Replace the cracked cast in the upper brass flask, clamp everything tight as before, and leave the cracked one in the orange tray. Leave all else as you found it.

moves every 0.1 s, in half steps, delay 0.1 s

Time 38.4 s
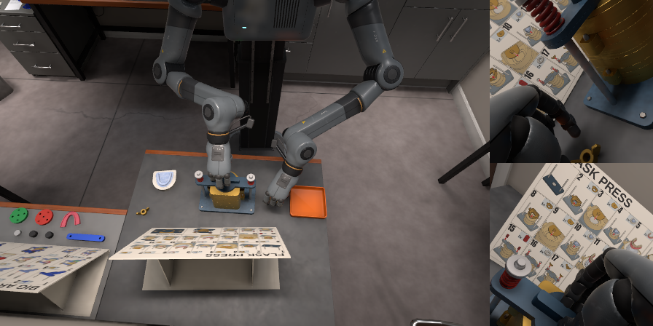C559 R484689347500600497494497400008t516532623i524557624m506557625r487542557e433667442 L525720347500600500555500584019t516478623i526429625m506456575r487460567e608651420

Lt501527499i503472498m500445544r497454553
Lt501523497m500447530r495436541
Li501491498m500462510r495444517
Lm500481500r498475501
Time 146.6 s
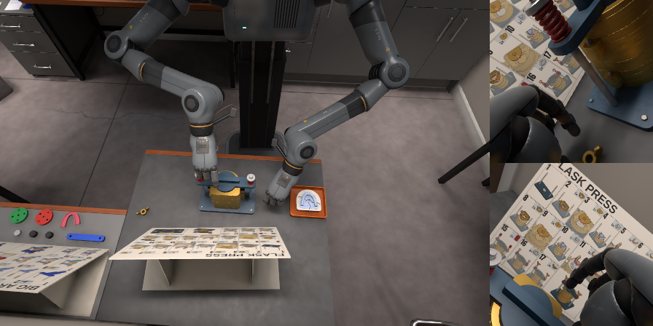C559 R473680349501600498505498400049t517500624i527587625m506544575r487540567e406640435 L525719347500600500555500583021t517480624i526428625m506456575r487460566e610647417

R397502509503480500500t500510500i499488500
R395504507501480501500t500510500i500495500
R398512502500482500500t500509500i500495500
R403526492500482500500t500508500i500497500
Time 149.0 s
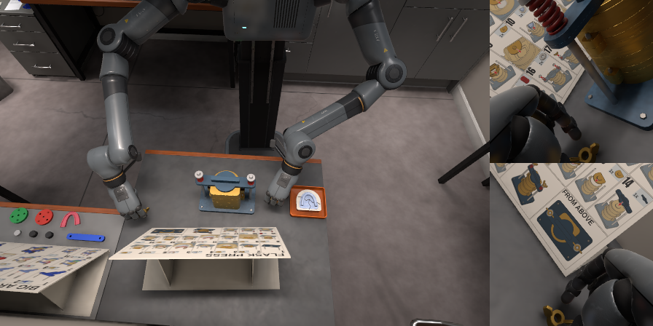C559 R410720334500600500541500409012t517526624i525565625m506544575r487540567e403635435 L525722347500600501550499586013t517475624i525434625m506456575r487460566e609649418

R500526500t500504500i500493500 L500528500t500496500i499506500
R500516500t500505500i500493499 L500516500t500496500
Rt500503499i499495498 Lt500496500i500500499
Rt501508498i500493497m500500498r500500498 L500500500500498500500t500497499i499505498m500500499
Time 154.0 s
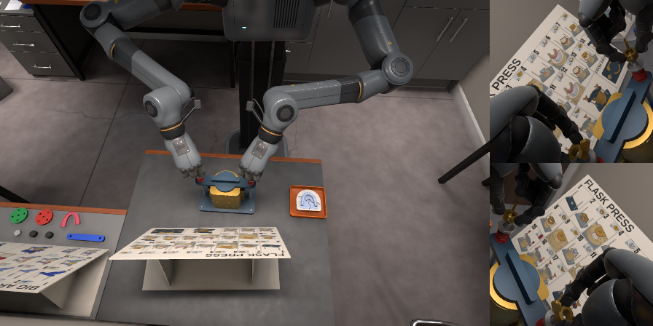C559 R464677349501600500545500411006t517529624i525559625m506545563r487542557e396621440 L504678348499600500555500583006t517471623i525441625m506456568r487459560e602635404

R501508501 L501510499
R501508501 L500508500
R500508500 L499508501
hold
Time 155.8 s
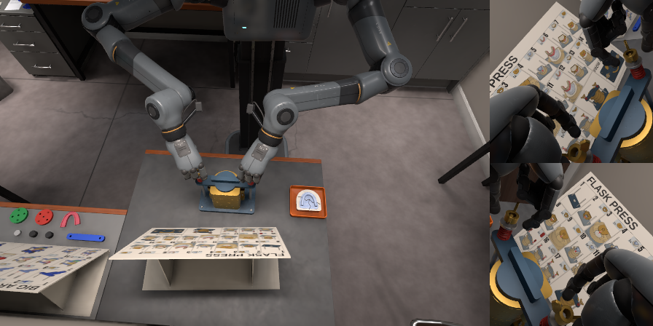C559 R464679349501600500545500411023t517518624i526572625m506543568r487541561e396622440 L504681348499600501555500583025t517483624i526427625m506456571r487460563e602636404

Rm500500505r500500504 Lt500502500
Lr500500502
Rm500500502 Lm500500501
Rr500500501
hold
R500498500 L500498500
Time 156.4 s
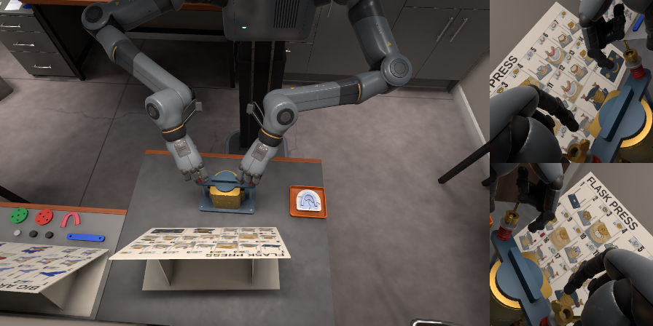C559 R464679349501600500545500411031t517514624i526579625m506544575r487540566e396622440 L504681348499600501555500583032t517487624i526421625m506456575r487460567e602636404

R499498501 L501498501
R497498503 L504496501
R496498504 L506496503
R496496504501500501500 L504498504
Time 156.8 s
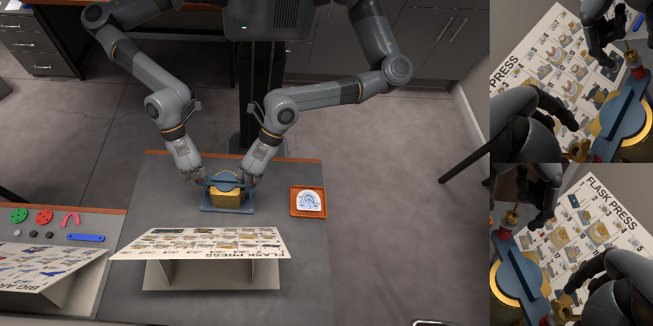C559 R463679349500600500545500411031t517514624i526579625m506544575r487540567e396622441 L505680348499600501555500583032t517487624i526421625m506456575r487460567e602635404

R496496504 L504498504
R496496504 L506498503499498499500
R496498504 L506496503
R496498504 L506496506
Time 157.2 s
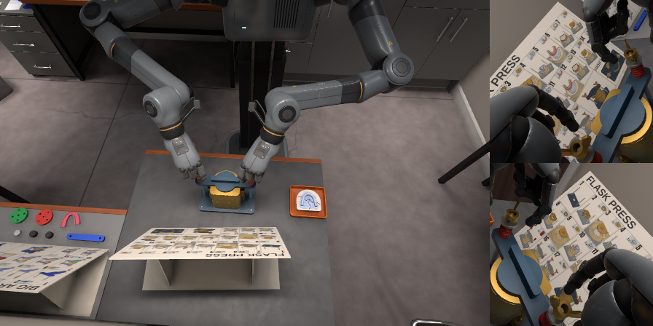C559 R462678350500600501545501411031t517514624i526579625m506544575r487540567e396620441 L506680349499600500555500584032t517487624i526421625m506456575r487460567e603635405

R494496503 L506496506
R494496503 L504498504
R484498504 L501498516
R465500504 L494500537
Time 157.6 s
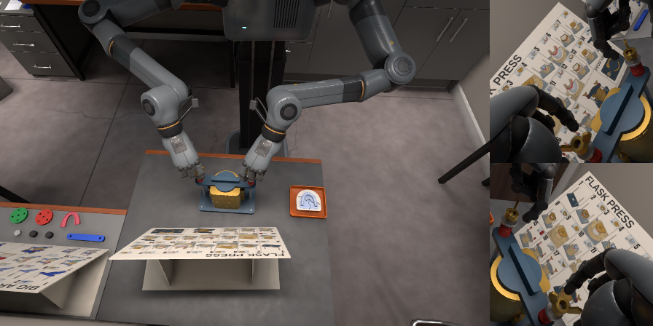C559 R460678351500600501545501411031t517514624i526579625m506544575r487540567e395618443 L507679351499600500555500584032t517487624i526421625m506456575r487460567e605635406

R456500515 L501502547
R461500535 L521500544499500499500
R485500548 L541500527
R515500550i499496500 L549500505e541484519
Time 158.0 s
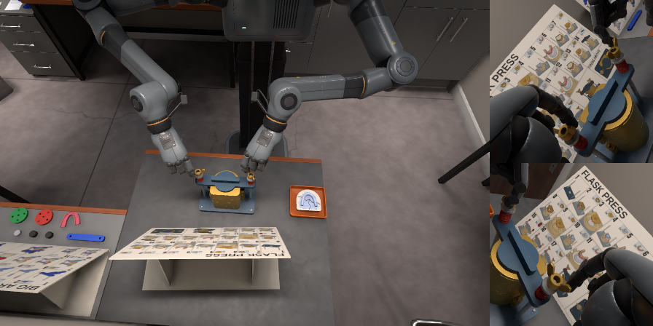C559 R453678355500600500545500411033t517514624i527583625m506544575r487540567e392612448 L509679358499600499555501584034t517487624i527417625m506456575r487460567e608637408

R538498536i499495499 L546500478i499506500
R552498513500500500500i499494499 L529500455
R551502484 L505500448i499504499
R536504457 L477502453
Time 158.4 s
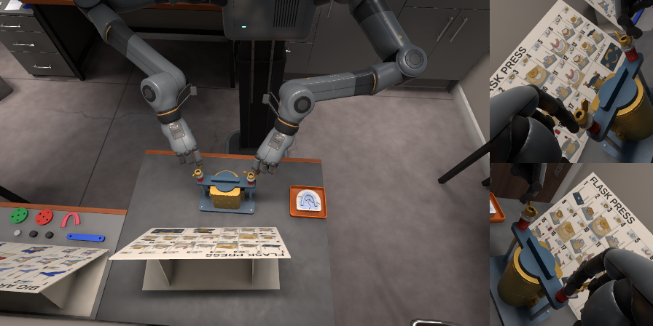C559 R461677361500600500545500410030t517514624i526576624m506544575r487540567e392612451 L516679354500600499555501583030t517487624i526425625m506456575r487460567e613634410

R511504448i500502500 L456504473i500497500
R482504450i500504501 L449504499i500494501
R459502470i500506501 L457502525i500492501
R448500495 L475502549i500493500
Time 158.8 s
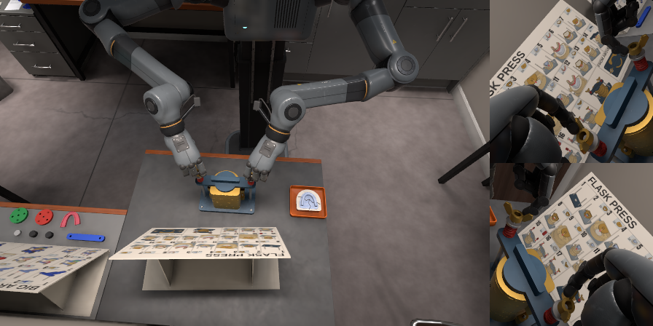C559 R462678351500600501545501411030t517514624i526576625m506544575r487540567e395619443 L509679350500600500554501584030t517487624i526424625m506456575r487460567e606635406

R449498522i500504500 L498500555
R466498545 L525500546
R495498552i500498500e488456534 L544500522
R526500547i499495500 L551500492i499506500
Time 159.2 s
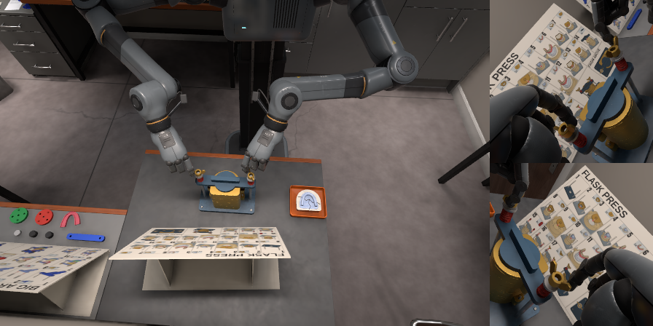C559 R453678356500600500545500411034t517514624i527585625m506544575r487540567e392612449 L510680359500600499555501584035t517487624i527414625m506456575r487460567e609637409

R545500526i499493500 L541500468i499508501
R555502499 L520502449i499507501e500482489
R548502472i500497500 L496502448501498499500i499505500
R527502451 L472502457i500501500
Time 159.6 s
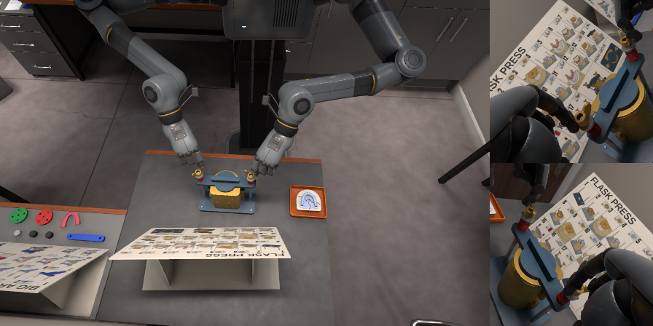C559 R461678360500600500544500410030t517514624i526576625m506544575r487540567e392613450 L515679353500600500555501583030t517487624i526425625m506456575r487460567e613634410

R502504448i500502500 L455504482i500497500
R472504457i500505500 L450504512i500494501
R451502481i500505500 L461502538i500492501
R445498509i500505500 L481502555
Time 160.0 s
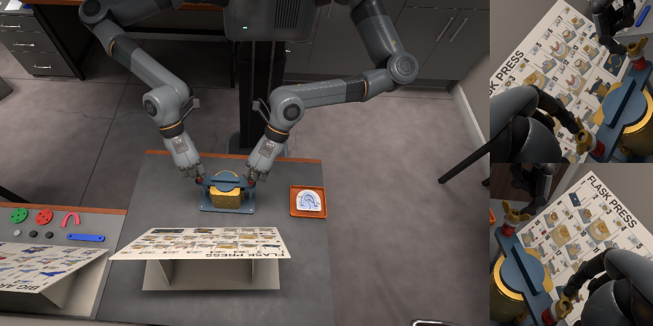C559 R461679350500600501545501411030t517514624i526577625m506544575r487540567e395619443 L508680350500600500554500584031t517487624i526423625m506456575r487460567e606635406

R454498533 L509502552i500499499
R477498551 L533500537500502500500
R508500551 L547500510i499505499
R536500540i499495500 L548500481i499506500
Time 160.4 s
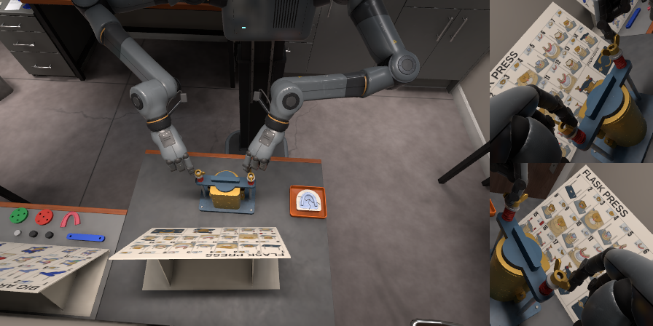C559 R454678359500600500545500411034t517514624i527584625m506544575r487540567e392610451 L512680359500600500555500583035t517487624i527416625m506456575r487460567e612636410

R551500515i499494500 L533500459i499507500
R554502489 L509500446i499505500e489486483
R541502465i500499500 L485500450500498500500i500503500e472490474
R519504448 L464502466i500499500
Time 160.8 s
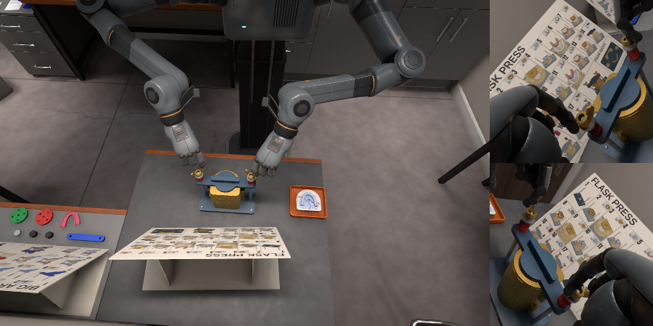C559 R462678360500600500544500410030t517514624i526576625m506544575r487540567e393615449 L515680352500600500556500583030t517487624i526426624m506456575r487460567e612634410

R489504449i500503500 L453504492i500495500
R461502463i500504500 L454504522i500493501
R446500491i500505500 L468504545i501492501
R446498519 L491504556i500493501
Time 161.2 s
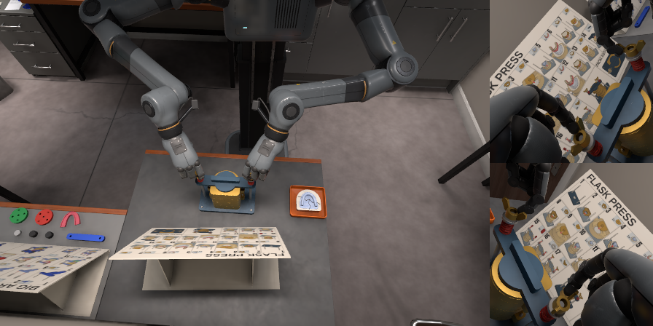C559 R460679350500600501545501411031t517514624i526578625m506544575r487540567e395619443 L508680351500600500554501584031t517487624i526423625m506456575r487460567e606635406

R463500542i500501500 L518504547
R489500555 L541500527i500503500
R519500548i499496500 L550500499i499506500
R545498529i499494500 L546500469i499508500
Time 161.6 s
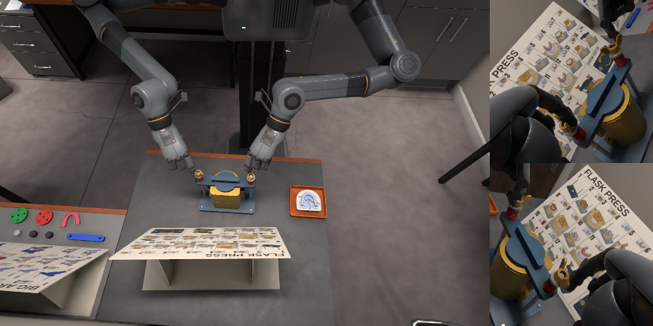C559 R453679359500600500545500411033t517514624i527584625m506544575r487540567e392611451 L512680359499600500555500583035t517487624i527414625m506456575r487460567e611637410

R554500501 L525500451i499507500e503482492
R551502475i500497500 L498500443i499505500e480486477
R532504455 L474502456
R505504448i500502501 L454504478i500498500
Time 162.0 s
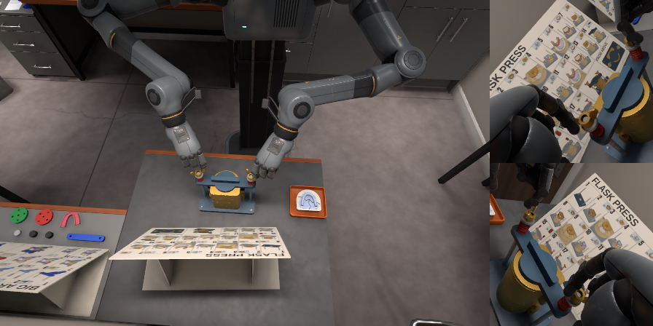C559 R463679358500600500544500410029t517514624i526575625m506544575r487540567e393617448 L515680351500600500555500583029t517487624i526426625m506456575r487460567e612634409

R489504457i500504501 L455502497i500495500
R488500479i500505501 L469502502i500493500
R493498496 Li500494500
Ri500504500 L493498504
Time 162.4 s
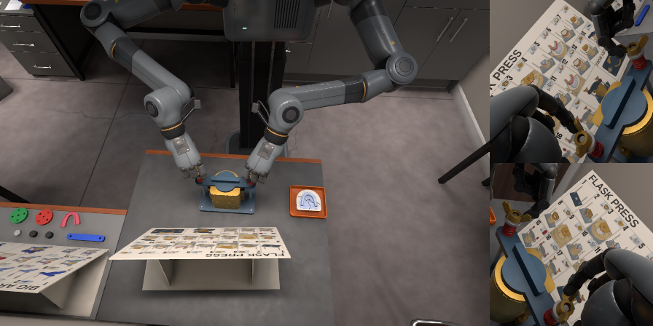C559 R462679351500600501545501411030t517514624i526578626m506544575r487540567e395621443 L508681349500600500554500584031t517487624i526423625m506456575r487460567e606635406

R499498501 Li500496500
Ri500502499
hold
R496500499 L497498503
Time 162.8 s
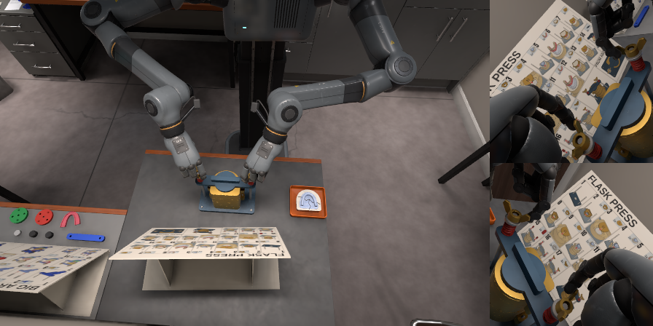C559 R462679351500600500545500411032t517514624i527580625m506544575r487540567e395621443 L508681349500600500555500584033t517487624i527419625m506456575r487460567e605635406

R492498500i500500499 L497496506i500501500
R489498500i500499500 L494498508
R490498498 L491498508500502500500i500502500
R489498497 L493498510i500503500
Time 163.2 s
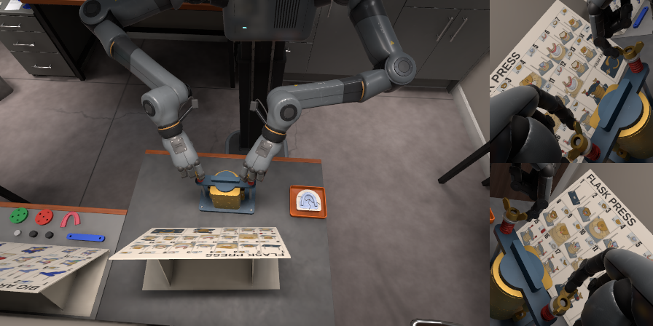C559 R461679351500600500545500411032t517514624i527581624m506544575r487540567e395620443 L507681350500600500555500584033t517487624i527418625m506456575r487460567e605635406

R487500498i500498500 L493498510
R486500500i500498500 L494500511i500503500
R487500501i500497500 L496500513
R489500503 L496500513
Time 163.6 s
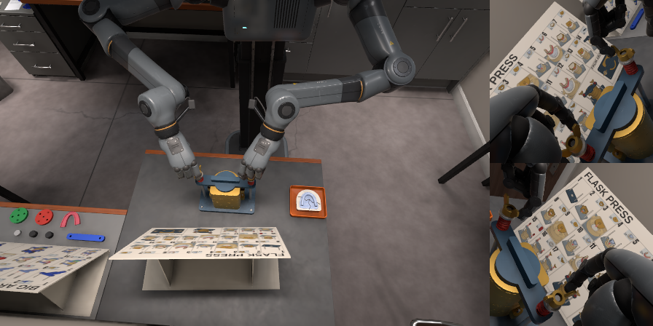C559 R458679351500600500545500411032t517514624i527581625m506544575r487540567e395619444 L506680352500600500555500583033t517487624i527420625m506456575r487460567e605636406

R490500504 L497500511i500503500
R489500506 L498500513
R489500506i500497500 L501500513
R490500507 L501500513
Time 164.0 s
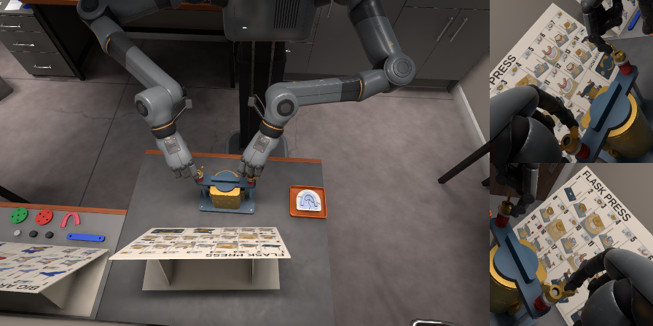C559 R457679351500600500545500411032t517514624i527580625m506544575r487540567e394618445 L506680354500600500555500583032t517487624i527420625m506456575r487460567e605636406

R491500508i500496500 L503500511
R490500510 L504500510i499504500
R491500511 L504500510
R491500511 L506498511
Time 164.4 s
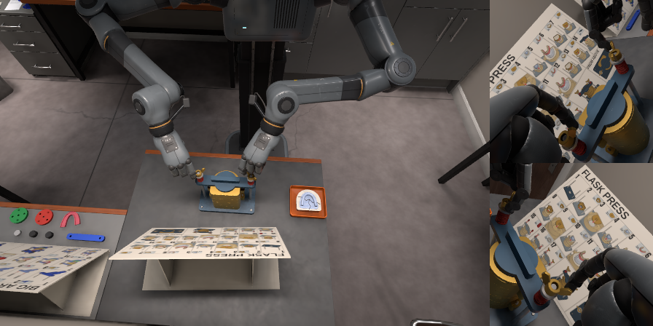C559 R455679352500600500545500411032t517514624i527581625m506544575r487540567e393616447 L506680356499600500555500583033t517487624i527419625m506456575r487460567e606637407

R493502513i499494500e497486506 L507500510
R494502514e497484506 L508500509i499506500
R497500514 L510500510i499506499
R498500516i499492500 L511500509i499507499
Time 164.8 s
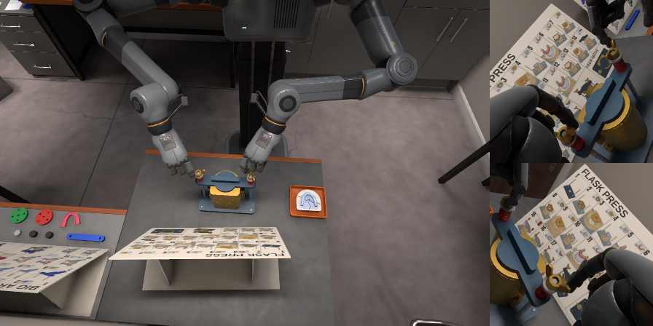C559 R453679354500600500545500411033t517514624i527582625m506544575r487540567e393613448 L508680357499600500555500583033t517487624i527418625m506456575r487460567e607637408

R500500517 L513500507i499508499
R500502517i499490499 L513498507i499509499
R501502518 L514498506i499510499
R503500520i499488499 L516500504
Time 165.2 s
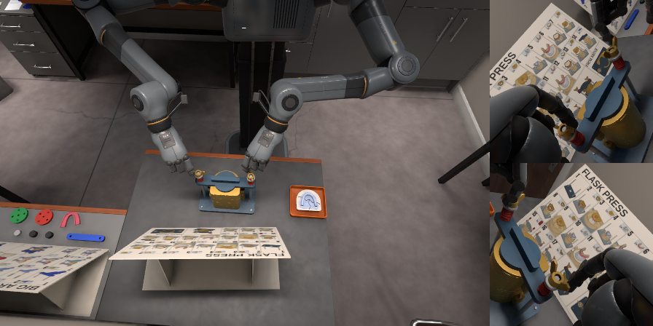C559 R453679355500600500545500410033t517514624i527583625m506544575r487540567e392611450 L509680358499600500556500583034t517487624i527417625m506456575r487460567e610637409

R501498501500500500500i499488499 L501498504i499511499
R501500499i499486498 L499498504i499512499
Li499511499
hold
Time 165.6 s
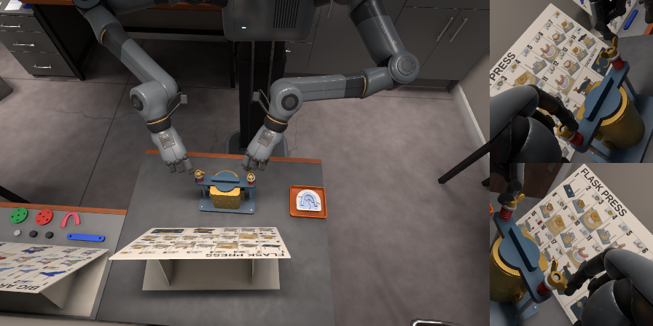C559 R453679355500600500544500410030t517514624i526577625m506544575r487540567e392612450 L509680359499600500556500583032t517487624i526421625m506456575r487460567e609637409

hold
Ri499494499
R503500509
R504500513501498501500i499495500 L510500504499498499500
R507500516501496501500 L513500504i499507500
R508500520i499494500 L517500506500498497500
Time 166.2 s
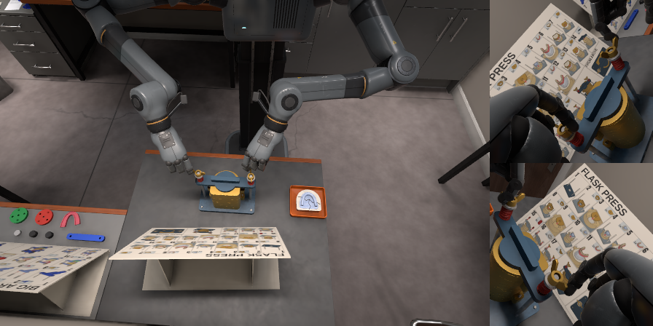C559 R453679355500600500544500410031t517514624i526578625m506544575r487540567e392612450 L509680359499600500556500583032t517487624i526422625m506456575r487460567e609637409

R510500521 L518500504
R503498503500500500500 L503498503500500500500i499509499
R504500499i499492499 L500500503500498500500
R504500501
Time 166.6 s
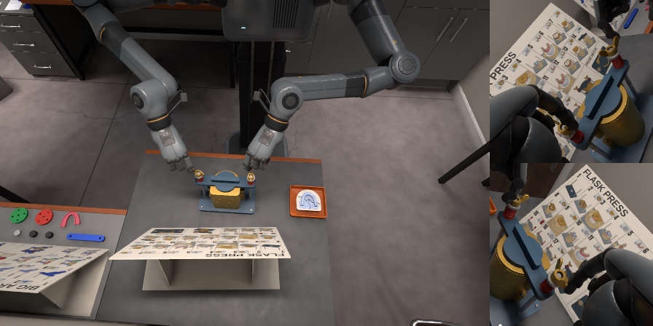C559 R453679356499600499545500411031t517514624i526578625m506544575r487540567e392611450 L509680359500600500556500583032t517487624i526421625m506456575r487460567e610637409

Ri500498499
Ri500499500
Ri500501500 Li500502500
Lt500499500i500499500
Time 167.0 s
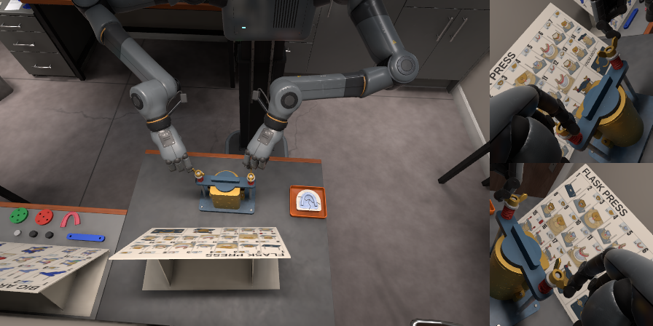C559 R452679356499600500545500411029t517514624i526574624m506544575r487540567e392611450 L509680360500600500555500583028t517487624i526428624m506456575r487460567e609637409

R501498499501498499500t500494500i501508500 L500496500t500505499i501491500
R497490494t500490500i501515500 L494490506499498499500t500510499i501484500
R496476493501498499500i501517500 L496474507t500509500i502481500
R494462497i501509500 L501460507i501488500
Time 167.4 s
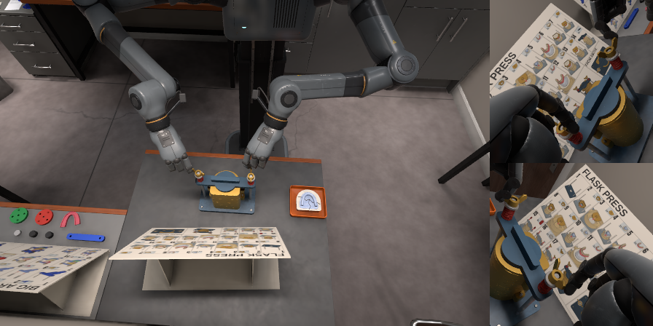C559 R452678356500600500545500411037t517509624i527581625m506544575r487540567e392610450 L509679360500600500555500584035t516491623i526421625m506456575r487460567e609637409

R493458515i500502500 L517456509i500496500
R490460535 L537460512i500501500
R488462548 L554464515
R491460554i500499500 L561464516
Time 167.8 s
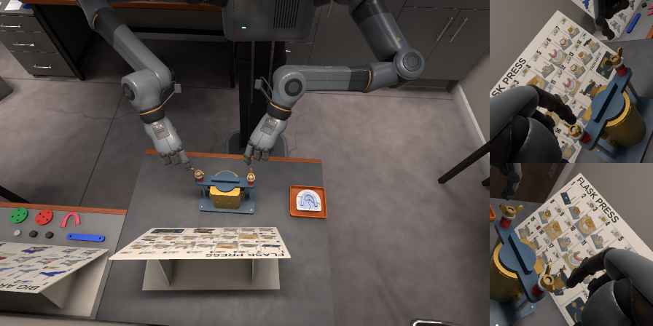C559 R450670358500600500546500411047t517504624i528590625m506544575r487540567e391600453 L512671362501600499554500584047t516496624i528410625m506456575r487460567e612634409

R494468545 L552470513
R495480530 L537480509e531476517
R497492514 L518492502
L504498499
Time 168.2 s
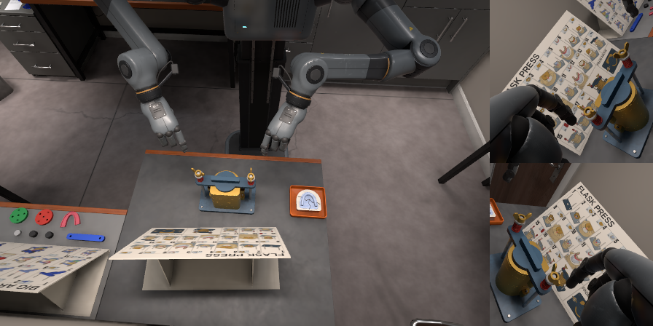C559 R449662368500600500546500411046t517504624i527589625m506544575r487540567e396577460 L524664365500600499554501584046t516496624i527411625m506456575r487460567e622628415

hold
R499500499
hold
R501498501
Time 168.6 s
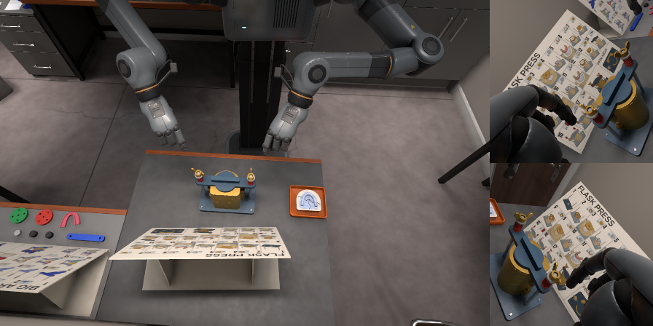C559 R449663368500600501546501411046t517504624i527589625m506544575r487540567e396577460 L524664365501600500554500584046t516496624i527411625m506456575r487460567e622628415

hold
L501500501
hold
hold
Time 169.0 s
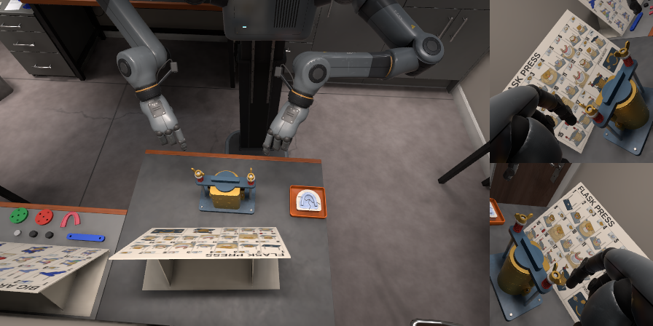C559 R449663368500600501546501411046t517504624i527589625m506544575r487540567e396577460 L524664365501600500554500584046t516496624i527411625m506456575r487460567e623628415

hold
hold
hold
hold
